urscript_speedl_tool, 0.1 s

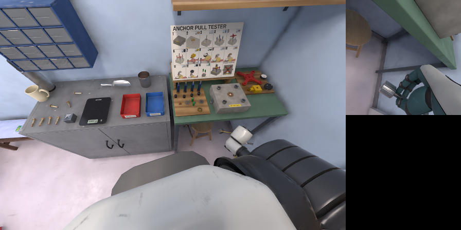R 419 755 265, 27 92 -29, 45 15 88, 5, tips 14 35 124, 23 55 125, 5 55 125, -10 43 56, -22 42 51. Base. Camera 1505, 0 86 52, 100 0 0

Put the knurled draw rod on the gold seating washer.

speedl(in_tool([-0.050, -0.006, -0.219, -0.44, -0.26, -0.09]), a=5)
rq_move(255)
set_thumb([0.000, 0.000, 0.000])
set_index([0.000, 0.000, 0.000])
set_middle([0.000, 0.000, 0.000])
set_ring([0.000, 0.000, 0.000])
set_little([0.000, 0.000, 0.000])
set_base([0.000, 0.000, 0.00])
